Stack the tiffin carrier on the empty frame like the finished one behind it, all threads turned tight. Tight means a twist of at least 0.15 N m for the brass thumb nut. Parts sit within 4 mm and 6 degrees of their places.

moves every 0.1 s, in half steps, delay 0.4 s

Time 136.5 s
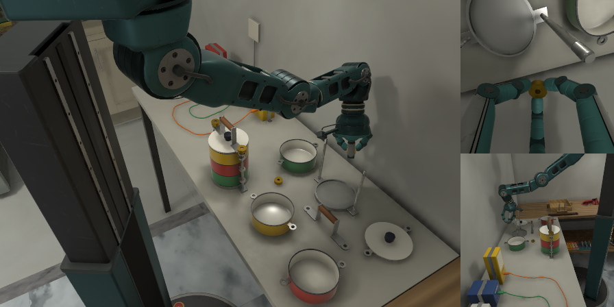C541 R583676461521596519530475592022t500481652i517510652m484510652e526604426

R479518481512574520500m510496496
R481516482511574522500m510496495
R480514484511574522500m510496495
R482514483508574522500m510496495
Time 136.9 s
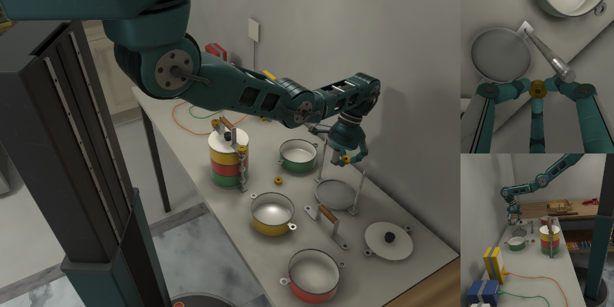C541 R579681456520596518576474560022t500481652i517510652m484510652e528607420

R481514482505576522500i490493495m510496496
R482512481504576521500m510496496
R478512480499576520500m510496496
R475512480495574519500m510496496
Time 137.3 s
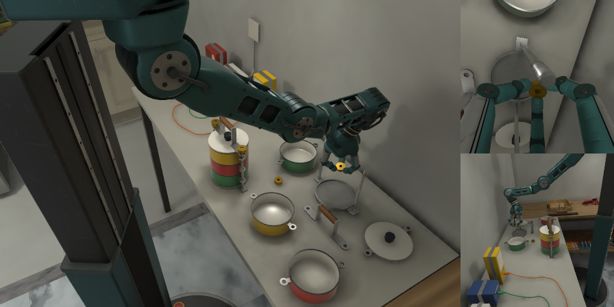C541 R575685453514598516598484509022t500481652i517510652m484510652e528612413

R471514482491574518500m510496495
R465514483488576518500m510496495
R460512483486576517500m510496495
R453510488486576514500m510496496
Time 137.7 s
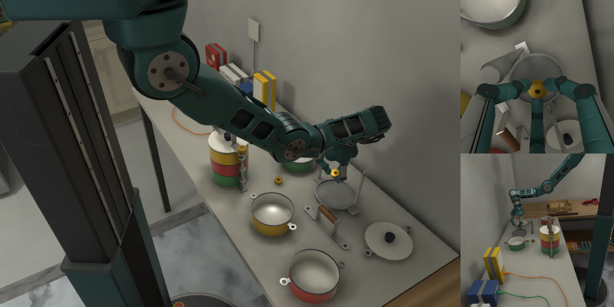C541 R570688448506599511586501448022t500481652i517510652m483510652e521622404

R450510496487576513500m510496496
R446508503490576510500m510496496
R445506508494576508500m510496496
R446506516501576506500m510496496
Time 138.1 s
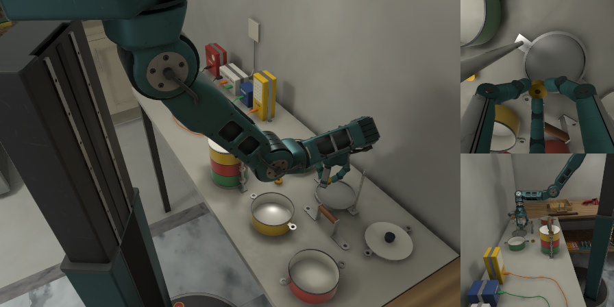C541 R562691444496600502545503411022t500481652i517510652m483510652e510631399

R450512524506574502500m510496496
R460528527508560499500m510496496
R474540523510540497500m510496496
R487538513506520499500m510496495
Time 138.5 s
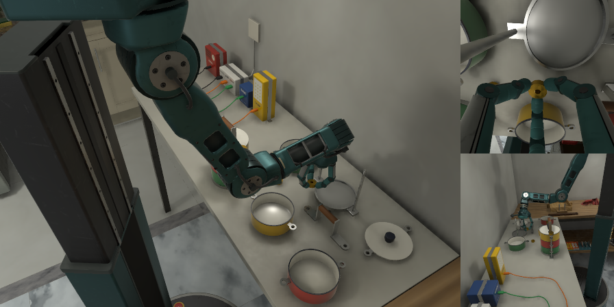C541 R552692445490600499498499400022t500481652i517510652m483510652e499636396

R496526505501508498500m510496495
R500514500m510496495
Ri490493495m510496496
Ri490493495m510496496
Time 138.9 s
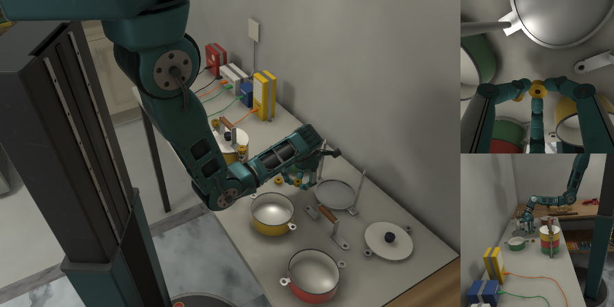C541 R543698451492599510454505411022t500481652i517510652m483510652e486641392

Ri490493495m510496496
R500500500i490493495m510496496
R500510500i490493495m510496496
R500518500i490493495m510496496
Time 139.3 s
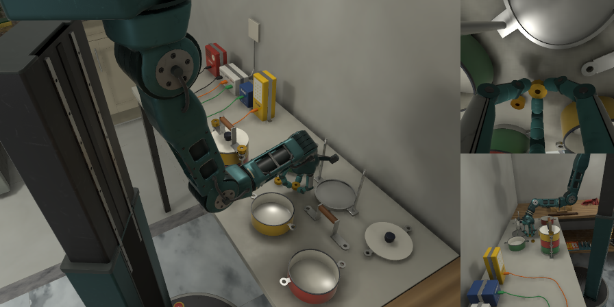C541 R543701451492599510452505412022t500481652i517510652m483510652e485641391

R500518500i490493495m510496496
R502514501501500498500i490493495m510496496
Ri490493495m510496496
Rt500505498i492495496m508497497
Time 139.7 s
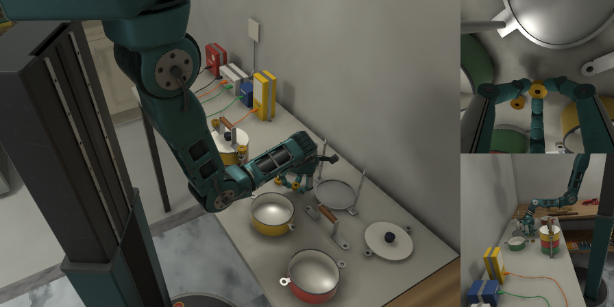C541 R543702451492599510452505412022t500481652i517510652m483510652e485641391

R498500499t500502499i497498499m503499499
Rt500499500i501500500m499500500
Rt500499500i501501500m499501500
Rt500498500i502501500m498501500
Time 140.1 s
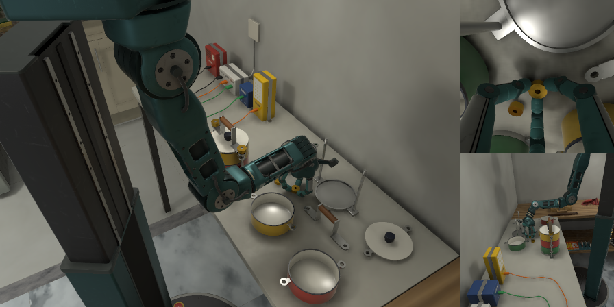C541 R543705451493599510452505412022t500481652i517510652m483510652e486641391

Rt500498500i502501500m498501500
Rt500497500i503502500m497502500
Rt500497500i502501500
R500492500
R502466497
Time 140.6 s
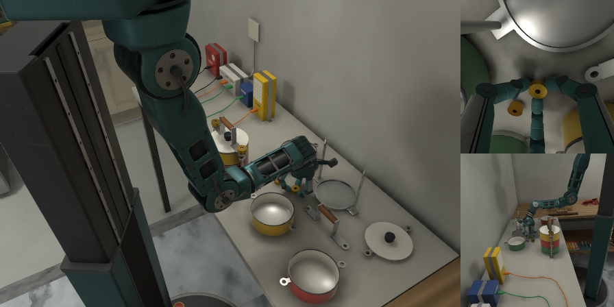C541 R543705451493599510453505412027t500478652i519511652m481511652e485641391

R508438503498502499500
R516418528498504496500t500499500
R518418561496506492500t500496500i504502500m496502500
R509442592493502492500t500490500i509505500m491505500
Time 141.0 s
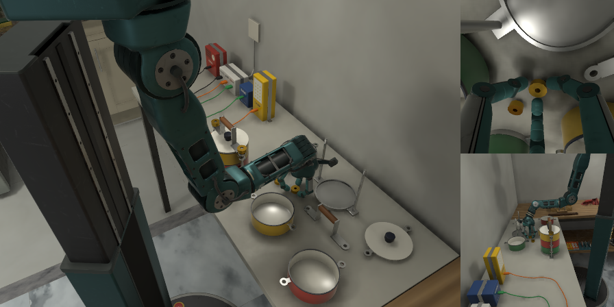C541 R543704451493599510453505412032t500476652i521512652m479512652e485641391

R500470612491498495500t500485500i513508500m487507500
R495494619491494498500t500483500i516509500m485509500
R499510607493494499500t500482500i517510500m484509500
R513516574494496498500t500482500i517510500m483510500
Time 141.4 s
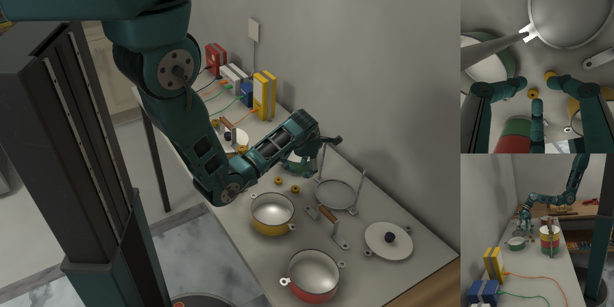C541 R546688459497600508450506414036t500473652i523513652m477513652e488640395

R523514541497498498500t500482500i517510500m483510500
R518508517500498497500t500482500i516509500m483510500
Rt500485500i516509500m484509500
Rt500485501i515509500m485509500
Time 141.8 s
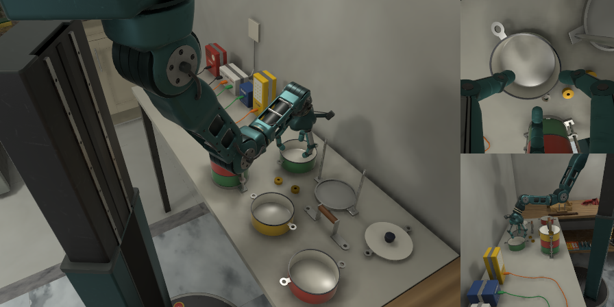C541 R546687482498600501453500412076t500453652i540523652m460523653e496632412

Rt500489500
Rt500492500m494503499
Rt500495499
Rt500498500
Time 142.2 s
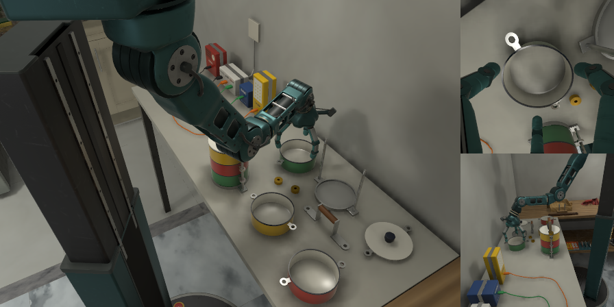C541 R549689485500600500454500411121t500431652i560535653m440535653e500628418

hold
R501510498t500501500
R500532500
R500548500
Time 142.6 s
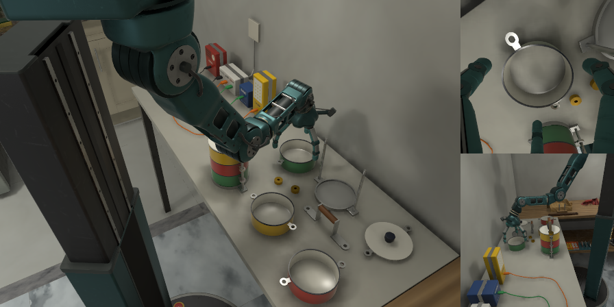C541 R549689485500600500454500411140t500421652i568539653m432539652e500628418

R500548500
R500534500t500505500i496498500m505497500
R500516500t500511500i491495500m510494500
Rt500511500i490494500m510494500
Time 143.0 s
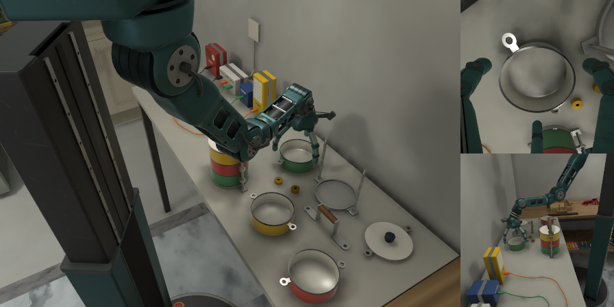C541 R549693485500600500454500411140t500421652i568539653m432539652e500628418

Rt500504501i493496502m507496502
Rt500512502i482490502m518490502
Rt500522501i469482500m531482500
Rt500526499i465480497m535480497
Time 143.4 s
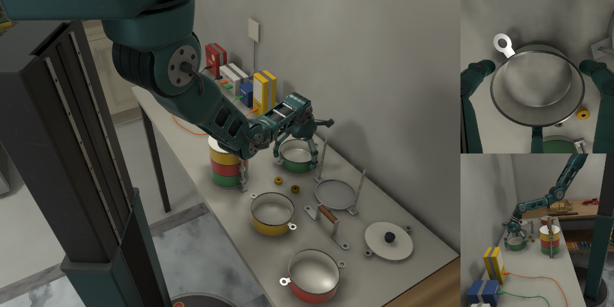C541 R549699485500600500454500411122t500431653i560535653m440535652e501627419

R500488500t500525499
R498460499497496500500
R492442497495482503500
R480450489488454508500t500523500i468482498m533481498
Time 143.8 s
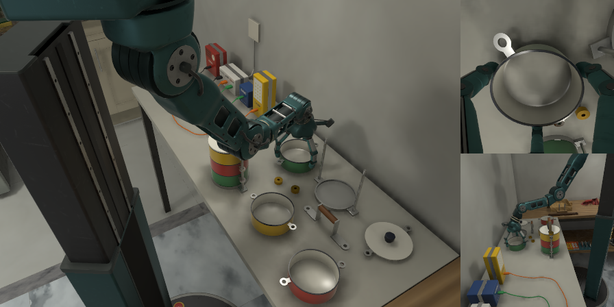C541 R549699485500600501454500411117t500433654i558534654m442533653e501628419

R476464486485432509500t500521500i470483498m531482498
R480476487487420507500t500520500i472484499m529483499
R487486490491418505500t500519500i473485499m528484499
R492492491498420503500t500518500m527485499
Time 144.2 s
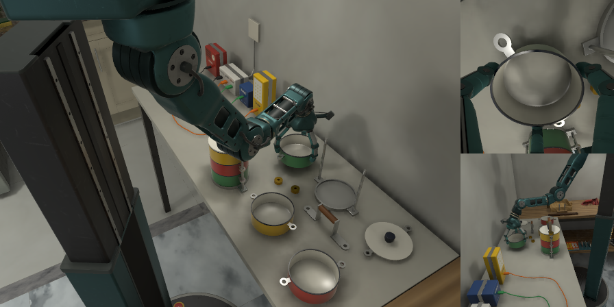C541 R547691485498600497463497407117t500434653i558533654m442533653e500628418

R495494493502420501500i474485499
R497496495503418500500i475486500
R498498499506418499500t500518501m526485500
R499500502507418498500
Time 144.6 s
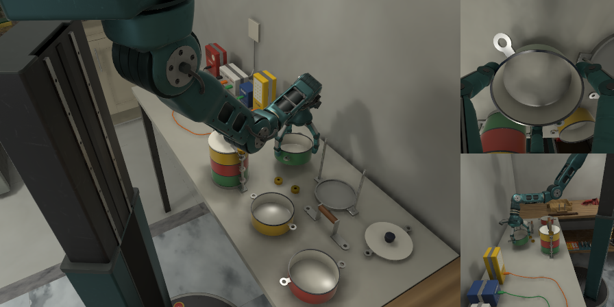C541 R544687482499599487520488403117t500433653i558533654m442533653e504625421

R500502503508420496500
R499504504509420495500
R499506502509418495500i474485499m527485499
R499504502508418493500
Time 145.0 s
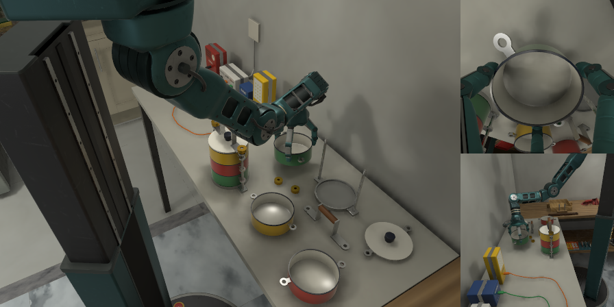C541 R543687481506599492572490431117t500433653i558533654m442533653e508621424

R497502500505418494500
R500500500502418491500
R502498501500420490500
R505492504499420489500
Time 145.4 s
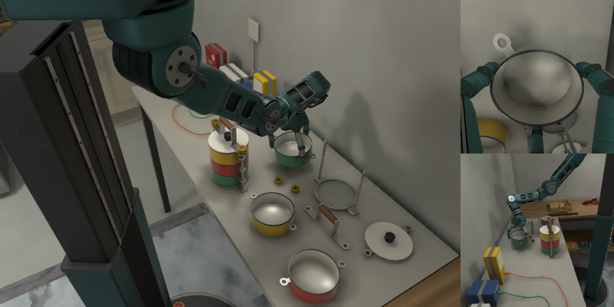C541 R543688482511599504598489483117t500433653i558533654m442533653e511617427

R509486505496420489500
R512480507496420489500
R515472510494420488500
R516466512492418488500
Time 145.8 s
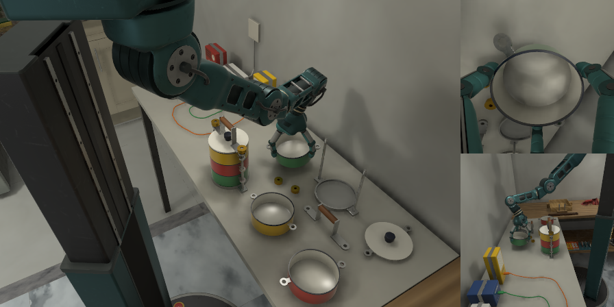C541 R543688482513598513589483541117t500433653i558533654m442533653e512612431

R519456515490418490500
R522448517490420490500
R526440516487420490500
R530432514486420492500
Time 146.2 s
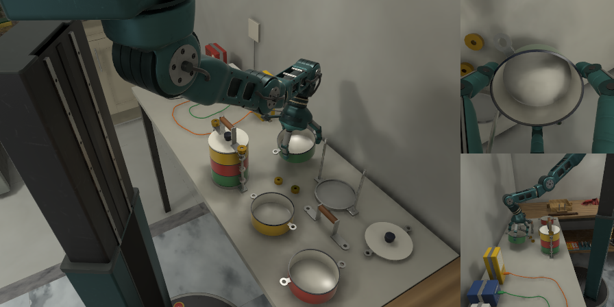C541 R547683484512598517542480588117t500433653i558533654m442533653e510607437

R531426506485422493500
R533422493485428496500
R537422479484432498500
R542428460484436500500
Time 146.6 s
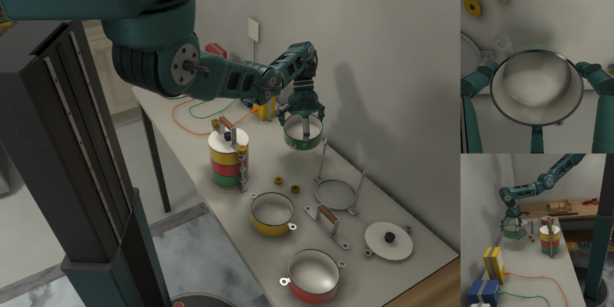C541 R552670488508599515483487598117t500433653i558533654m442533653e509604441

R545436437486442502500
R547450409488450503500
R547468389490458503500
R543488378495468503500
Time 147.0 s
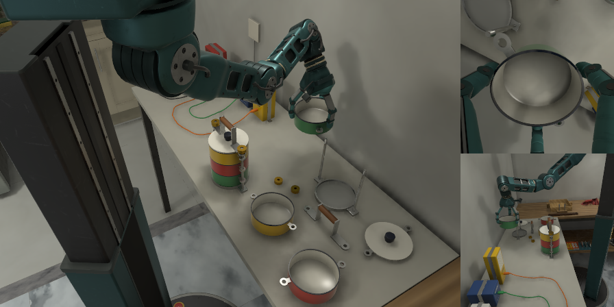C541 R560654484504600507437498578117t500433653i558533654m442533653e510605439

R532504382498480503500
R520516401499488502500
R512522430
R505522465
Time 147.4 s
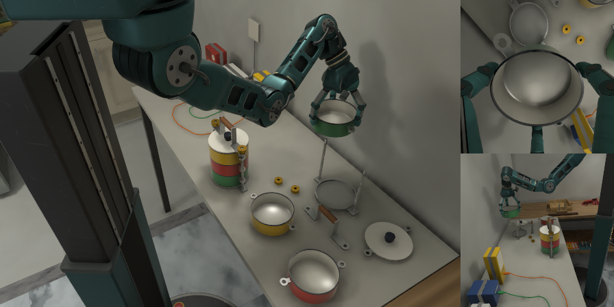C541 R570647462501600501416500555117t500433653i558533654m442533653e513615426

R502516488
R498508499
hold
hold
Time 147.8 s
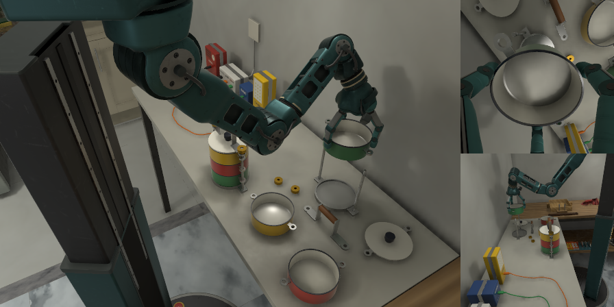C541 R573651446500600501413500550117t500433653i558533654m442533653e512623416

hold
R500520500
R500542500
R500548500
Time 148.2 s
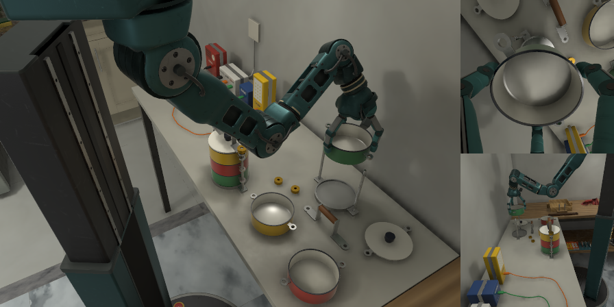C541 R573653446500600500414500550117t500433653i558533654m442533653e512623416

R500540500
R500530500
R498520499
R500514500
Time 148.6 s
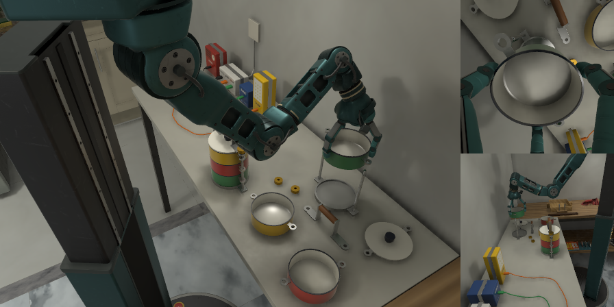C541 R573658445500600500414500550117t500433653i558533654m442533653e511624415

R500518500
R500532500
R498550499
R498562499
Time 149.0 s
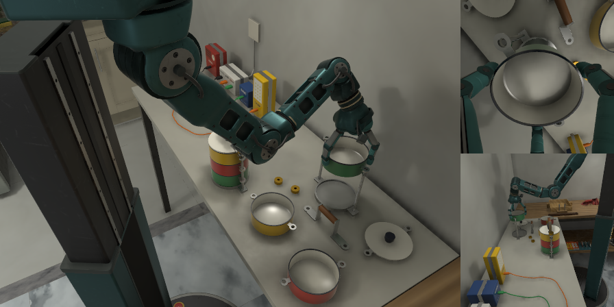C541 R573665445500600500414500550117t500433653i558533654m442533653e510626414

R500568500
R500570500
R500570500
R500566500
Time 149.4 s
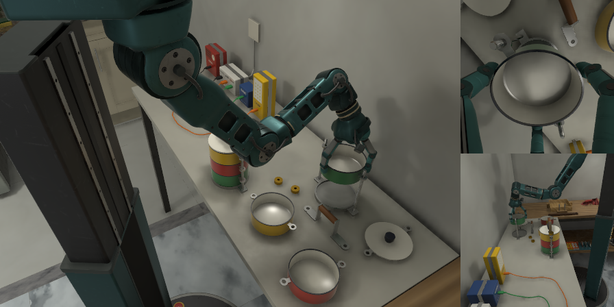C541 R573673445500600500414500550117t500433653i558533654m442533653e508627413

R500560500
R498544499
R498526499
R500510500
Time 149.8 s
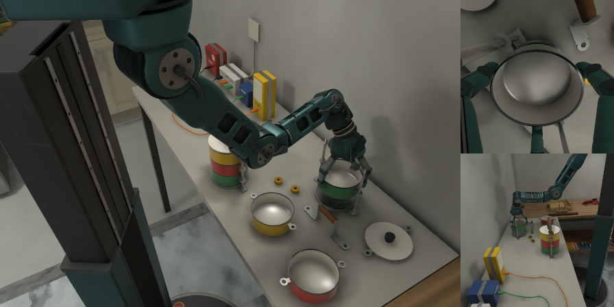C541 R574690446500600500414500550117t500433653i558533654m442533653e508627412

hold
hold
R500502500t500514501i480489501m520488501
Rt500505501i493496501m507496501
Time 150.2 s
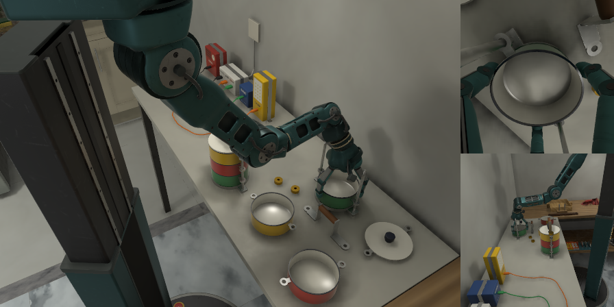C541 R573697446500600500414500550117t500433653i558533654m442533653e508627412

Rt500499500i501500500m499500500
Rt500499500i501501500m499501500
Rt500498500i501501500m499501500
Rt500498500i502501500m498501500
Rt500493500i505503500m495503500
Ri506504500m494503500
Rt500495499i504502499m496502499
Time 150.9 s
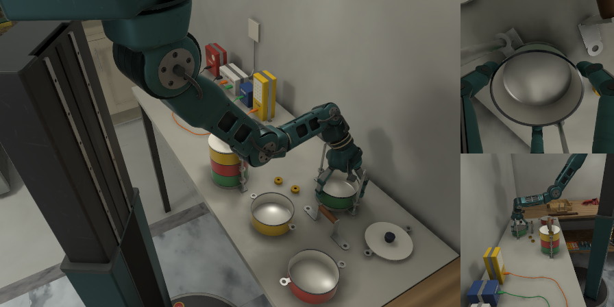C541 R573697446500600500414500550121t500431653i560535654m440535653e508627413

R500498500t500499499
R500480500
R500456500
R500434500
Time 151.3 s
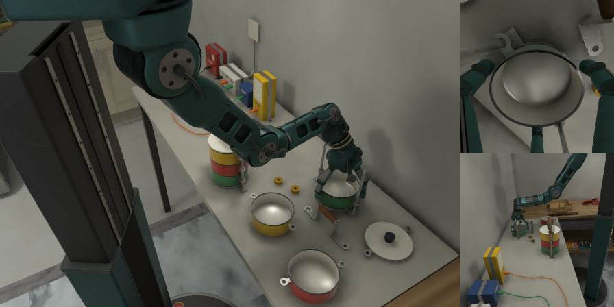C541 R573697446500600500414500550135t500424653i566538654m435538653e508627412

R498422499t500499500i501501500m499501500
R500412500t500497500i503502500m497502500
R500404500
R498394496497500500500
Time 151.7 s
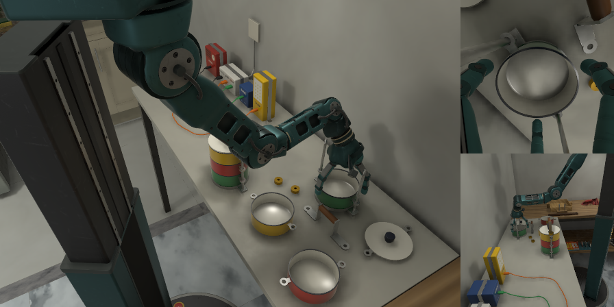C541 R574691446501600501414500550134t500424652i565538653m435538653e508628412

R493392487497504500500
R478420454497514500500
R462464416496526502500
R455506393498534503500
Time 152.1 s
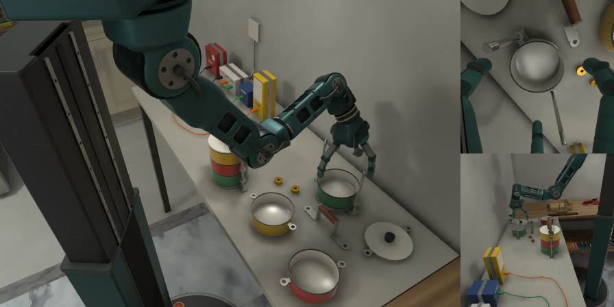C541 R573672445501600501414500550141t500421652i568539653m432539652e508627412

R456530388499538502500
R455546390502540501500
R457552394502538501500
R461556398502538501500
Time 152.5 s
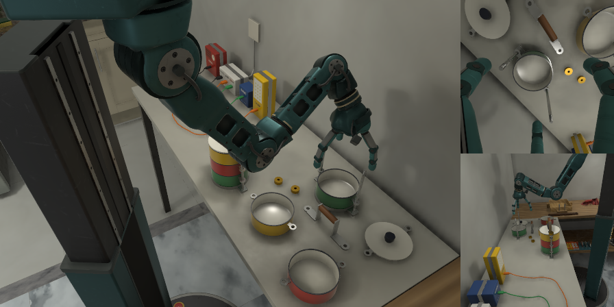C541 R567659431501600499423501564141t500421652i569540653m432540652e505631407

R464558397502538501500
R464558397502538501500
R463556396502538501500
R462552400500538500500
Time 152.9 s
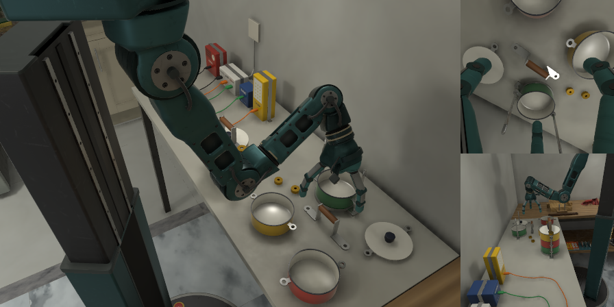C541 R557669408500600501444499583141t500421652i569540653m432540652e494638393

R461548405497536500500
R467542425494528501500
R477536449496520499500
R487524474496512499500
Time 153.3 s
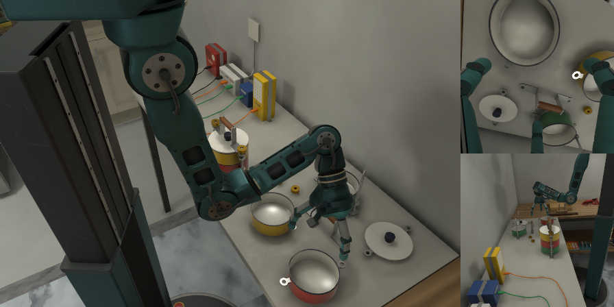C541 R550681386500600503470497595141t500421652i569540653m432540652e483642384

hold
R500502500
hold
Rt500504500i499499500m502499500
